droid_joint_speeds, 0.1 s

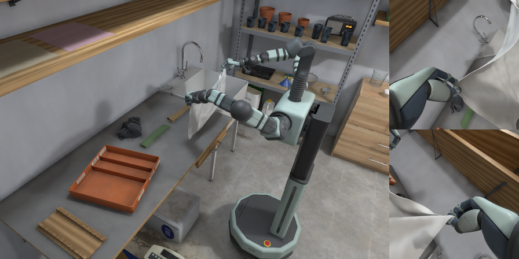R joints 160 55 21 118 -1 9 -60, 565 -202 1232, 57 31 -76, 67 36 65, 0, tips 14 39 102, 19 46 104, 5 42 105, -10 40 102. L joints 153 45 30 110 17 -3 -46, 569 193 1187, 29 -21 -93, -86 37 -35, 0, tips 15 -41 102, 20 -49 106, 4 -34 102, -10 -38 102. Torso joints 789. Base. Camera -105 1323 2039, 39 -68 -62, -86 -52 3

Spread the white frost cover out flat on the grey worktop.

[0.00, 0.12, -0.09, 0.13, -0.06, 0.05, -0.15, 1.00, 0.000, 0.000, 0.000, 0.000, 0.000, 0.000, 0.000, 0.000, 0.000, 0.000, 0.000, 0.000, 0.29, 0.00, -0.07, 0.15, 0.17, -0.04, -0.12, 1.00, 0.000, 0.000, 0.000, 0.000, 0.000, 0.000, 0.000, 0.000, 0.000, 0.000, 0.000, 0.000, 0.000, 0.000, 0.000, 0.00]
